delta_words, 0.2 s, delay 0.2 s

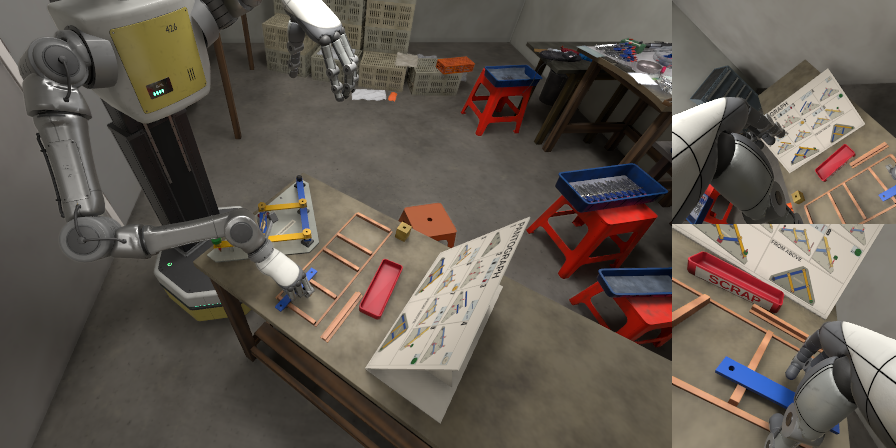R -85 806 478, 12 99 5, 78 -6 -62, 27, tips 15 21 122, 17 81 123, 7 47 80, -11 44 71. L -31 306 621, 0 100 0, -81 0 58, 104, tips 9 10 133, 25 -112 135, 6 -113 135, -11 -113 131. Base. Camera 822, 2 75 66, 100 -3 0

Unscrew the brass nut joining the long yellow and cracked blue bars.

R up 47 near 1 close 1t500500500i500500500m500500500r500500500 L right 0 B500500500
